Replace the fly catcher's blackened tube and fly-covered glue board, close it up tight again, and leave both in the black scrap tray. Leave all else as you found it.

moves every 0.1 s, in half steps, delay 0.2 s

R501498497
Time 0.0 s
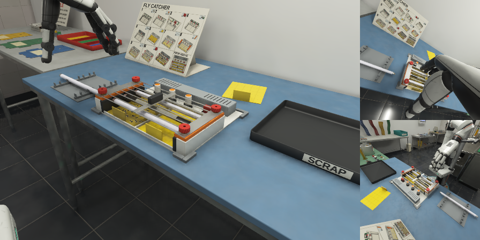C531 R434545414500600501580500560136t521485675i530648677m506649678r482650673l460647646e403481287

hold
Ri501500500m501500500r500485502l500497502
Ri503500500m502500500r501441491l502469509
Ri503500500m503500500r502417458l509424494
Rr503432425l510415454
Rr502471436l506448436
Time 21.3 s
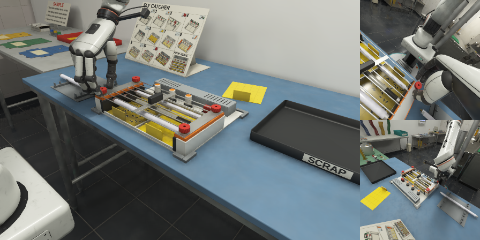C531 R442575426501600499448500415035t521539676i533595678m509595678r486558594l469556585e423474367

hold
Rt500501500i500499500m500498500
Rt500507500i500493500m500492500
Rt500503500i500496500m500497500
Rt500504499m500499499r500500499l501500499
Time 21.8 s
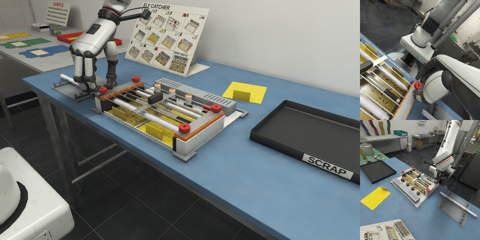C531 R441575426500600500447500415033t521539676i534594678m509593678r486558594l469556585e423474366

Rt501509498i499497499m500497498r500500496l501500496
Rt501515497i499494499m500493498
Rt501513497i499494499r500500496l501501496
Rt501512497i500496499m500495499r500500496l501501496
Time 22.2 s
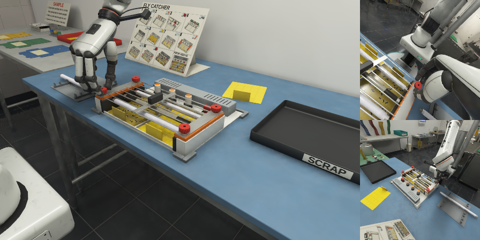C531 R441575426500600500447500415022t522545676i533588677m509588676r486557591l470556582e423474366

R500498496500498500500t501513497i500496499m500494499r500500496
R500498496500484500500r500501496l500501497
R500498496500464500500t501514496m499494498r500501496l500501497
R498500496500436500500i499496499r500501496l500501497
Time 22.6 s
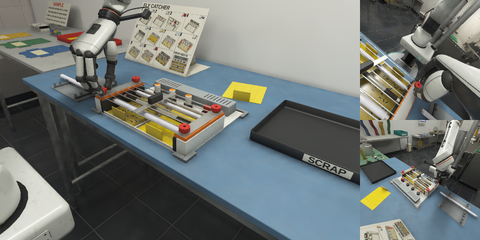C531 R442575426500600500448500414019t522546676i533586677m509587677r486557586l470557578e423474366

R498500496500412500500r499501496l500501497
R498498496500400500500
R500498496499396498500r499502498l500501498
R500498496499398498500
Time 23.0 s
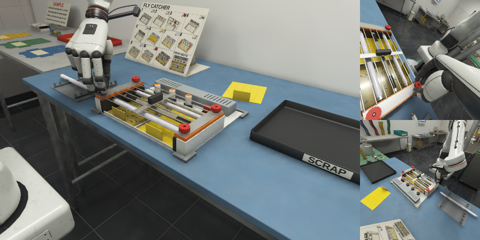C531 R441575426499600501499501400019t523546676i533587677m508586677r486559581l469559574e418473366

R500498496499398498500
R502498495499398498500
R501498493499396498500
R501498493500398500500t499514496m500496499r500501499
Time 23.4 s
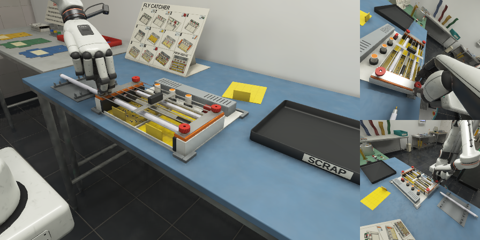C531 R441575426499600500569501428019t523546676i533586677m508586677r486560580l469560572e411468356

R502498495502400499500
R503500494502400499500
R503500494502400499500
R503500494503406501500t497514496i500497499
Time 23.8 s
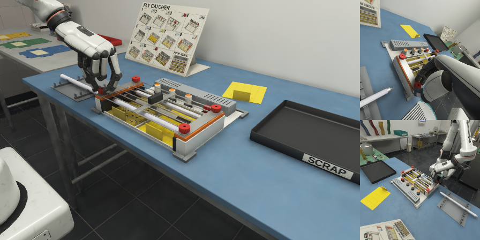C531 R441575426500600499600500497019t523545676i533586677m508585677r486561579l469560572e408462334

R502500492501412502500
R503500494501426502500
R503502494503440501500
R503502494503454501500
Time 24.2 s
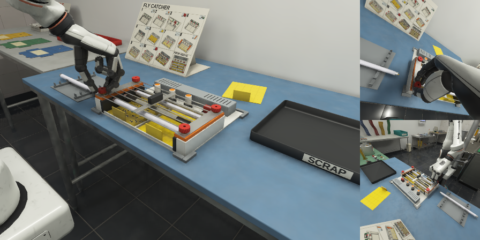C531 R440574426499600498578501562019t523546676i533587677m508586677r486561579l469560572e407462313

R503500494503462501500
R504502495503468501500
R503502496503474501500
R503502496501476502500
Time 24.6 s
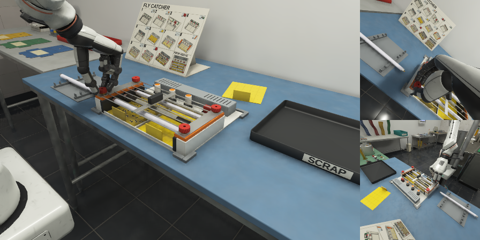C531 R441574426500600499553501585019t523547676i534587677m508586677r486561579l469560572e404464306

R504502498501476502500
R504502498501476502500t496512496i499495498m501494497
R504502498501478502500
R504502498498478501500
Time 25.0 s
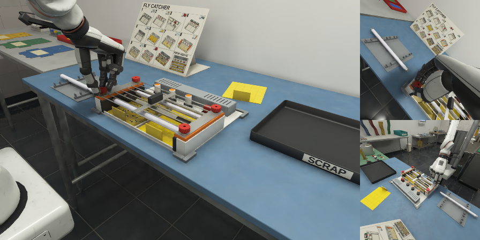C531 R441574426500600500536500593019t523547676i534587677m508586677r486561579l469560572e402464306

R504500498498476501500
R504500498501474502500
R504500498501472502500
R504500498501468502500
